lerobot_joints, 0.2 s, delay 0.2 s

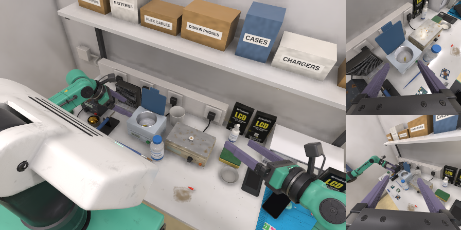R joints 2 36 35 118 -77 89 -17, 397 -199 437, 49 81 -32, 70 -59 -41, 80. L joints 11 57 -10 112 71 -66 163, 527 266 217, 48 -41 -77, -65 -76 0, 80. Torso joints 811. Camera 21 -170 905, 61 27 -75, 45 -89 5
{"right_j1.pos": 1.9, "right_j2.pos": 36.3, "right_j3.pos": 34.5, "right_j4.pos": 117.8, "right_j5.pos": -77.2, "right_j6.pos": 88.7, "right_j7.pos": -16.6, "right_grip.pos": 100, "left_j1.pos": 11.0, "left_j2.pos": 56.7, "left_j3.pos": -10.2, "left_j4.pos": 112.0, "left_j5.pos": 71.0, "left_j6.pos": -65.8, "left_j7.pos": 163.0, "left_grip.pos": 100, "t1.pos": 811.1}

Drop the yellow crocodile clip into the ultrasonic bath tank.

{"done": true}
